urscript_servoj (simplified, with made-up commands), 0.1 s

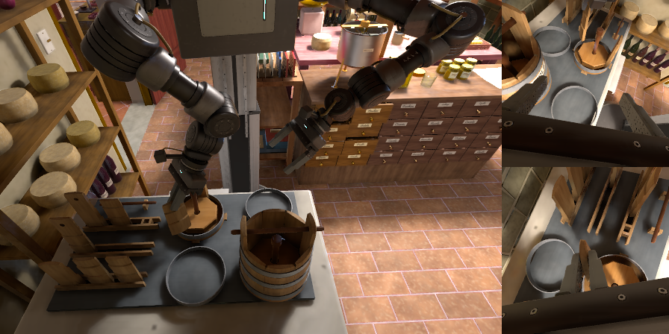R joints 91 1 -137 100 -78 -16 78, 491 -235 194, 25 -52 -82, -90 -43 0, 11. L joints 78 43 -117 121 -13 -10 -114, 416 75 255, 11 -76 -64, -99 -14 0, 110. Torso joints 936. Base. Camera 973 -92 774, -71 10 -70, 16 99 -1
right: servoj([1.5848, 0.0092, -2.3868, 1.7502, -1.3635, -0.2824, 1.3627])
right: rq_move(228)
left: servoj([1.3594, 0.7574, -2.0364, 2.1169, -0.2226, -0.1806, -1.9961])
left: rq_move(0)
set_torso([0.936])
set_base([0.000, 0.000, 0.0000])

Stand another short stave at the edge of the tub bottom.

right: servoj([1.6013, -0.1383, -2.4158, 1.7390, -1.3252, -0.2630, 1.3547])
right: rq_move(254)
left: servoj([1.3632, 0.7594, -2.0358, 2.1219, -0.2246, -0.1816, -1.9932])
set_torso([0.934])
set_base([0.000, 0.000, -0.0003])
